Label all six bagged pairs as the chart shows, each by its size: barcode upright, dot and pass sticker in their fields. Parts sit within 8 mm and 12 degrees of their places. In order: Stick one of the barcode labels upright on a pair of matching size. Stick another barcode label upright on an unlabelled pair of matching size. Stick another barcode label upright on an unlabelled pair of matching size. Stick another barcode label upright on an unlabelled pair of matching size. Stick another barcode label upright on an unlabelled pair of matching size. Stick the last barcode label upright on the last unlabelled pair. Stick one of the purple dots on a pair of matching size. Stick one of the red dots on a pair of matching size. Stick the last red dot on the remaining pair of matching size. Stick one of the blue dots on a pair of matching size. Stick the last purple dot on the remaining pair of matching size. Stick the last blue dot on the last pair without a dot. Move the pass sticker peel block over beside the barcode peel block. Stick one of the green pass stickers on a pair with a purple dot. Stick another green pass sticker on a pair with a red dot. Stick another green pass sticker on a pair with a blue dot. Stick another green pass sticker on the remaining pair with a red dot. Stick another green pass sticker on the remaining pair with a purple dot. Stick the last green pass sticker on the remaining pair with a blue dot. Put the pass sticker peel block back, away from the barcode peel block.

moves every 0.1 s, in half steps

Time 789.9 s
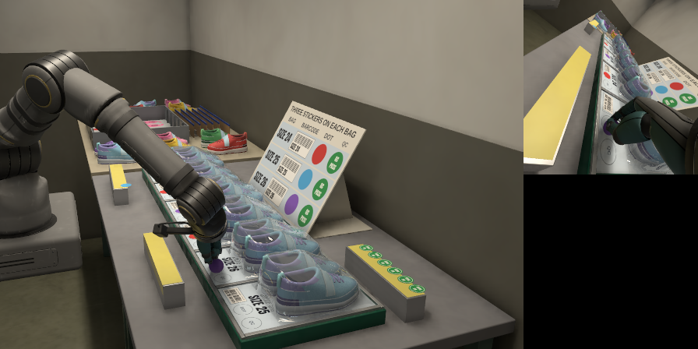C517 R475615481501600505512495599000t518554594i510578606m505537562e414524471

Ri498515495
Ri499514495
Ri499511496
Ri500503499
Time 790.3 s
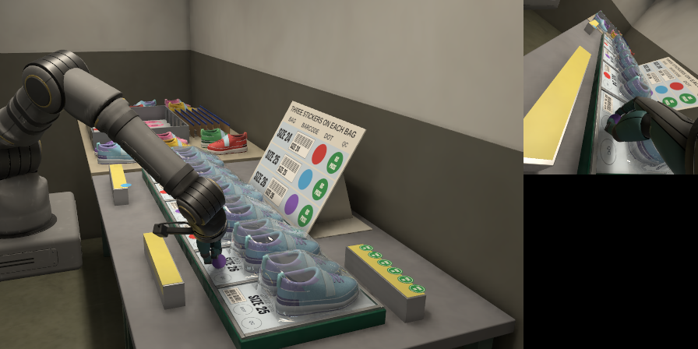C517 R475615481501600505512495599000t518554594i508593602m505537562e414524471

Ri500492503
Ri501489504
hold
Rt500500499
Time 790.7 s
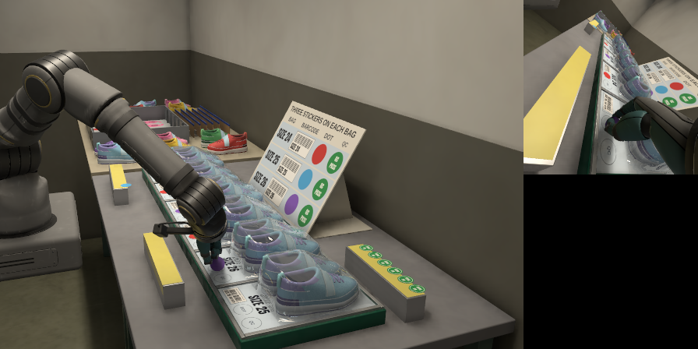C517 R475615481501600505512495599000t518554594i509583605m505537562e414524471

hold
hold
Rt500501499
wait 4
R499500506
R498502511
R498504512504500497500
